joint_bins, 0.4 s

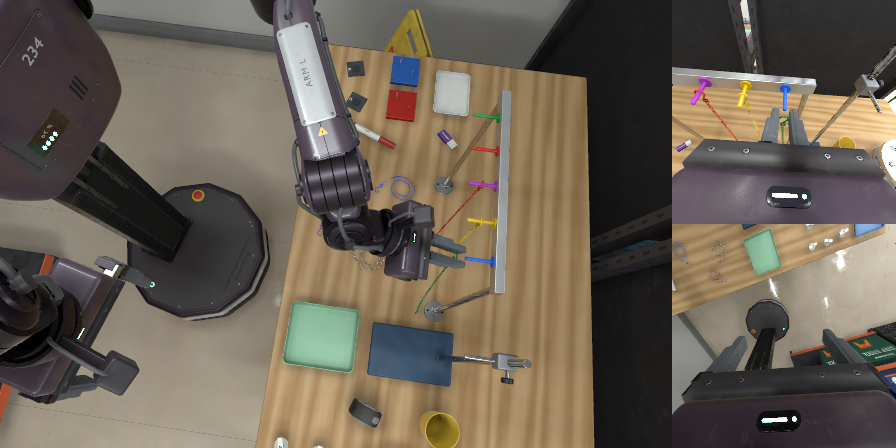R joints -10 141 43 116 -82 55 146, 380 -230 1364, 0 0 -100, 0 -100 0, 110. L joints 94 10 -102 67 -56 -48 150, 747 48 1192, 85 19 -50, 22 -97 0, 13. Torso joints 889. Base. Camera 615 -161 1873, -9 26 -96, 93 37 1

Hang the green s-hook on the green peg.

128 129 128 127 128 129 128 255 124 155 139 162 119 114 130 0 127 128 128 128
